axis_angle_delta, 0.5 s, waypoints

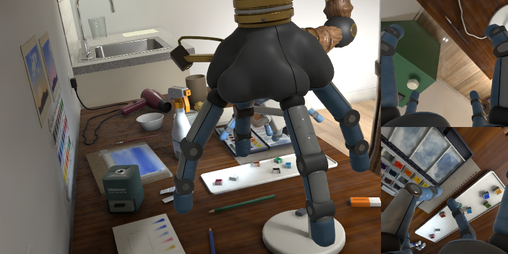R 412 -2 62, 1 0 -100, 3 100 0, 22, tips 0 -21 179, 146 0 158, 0 21 179, -146 0 157. L 680 661 288, 0 0 -100, 0 -100 0, 195, tips 0 110 179, 110 0 179, 0 -110 179, -110 0 179. Base. Camera 848 1082 526, -17 -93 -34, -97 22 -12

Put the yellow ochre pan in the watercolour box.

right position: -8.6 10.6 -1.0; rotation: 0.18 0.30 -0.94 0.7; gripper: 2.3; thumb: 0.0 -0.1 0.1; index: 0.1 0.0 -0.1; middle: 0.0 0.0 0.1; ring: 0.0 0.0 0.1
left position: 0.0 0.0 0.0
base: 0.0 0.0 0.0
